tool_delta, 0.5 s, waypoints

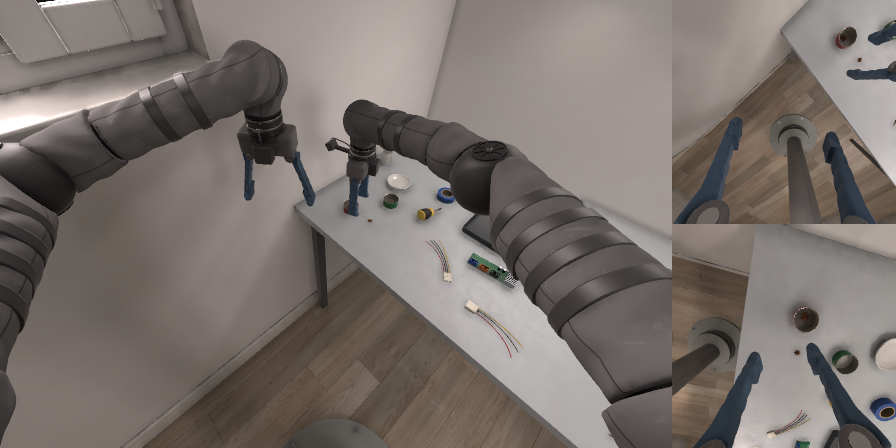R 65 568 595, 0 100 0, 40 0 92, 70. L -124 421 460, 0 100 0, 99 0 -13, 124. Camera 665, 0 75 67, 100 0 0

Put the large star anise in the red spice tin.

done
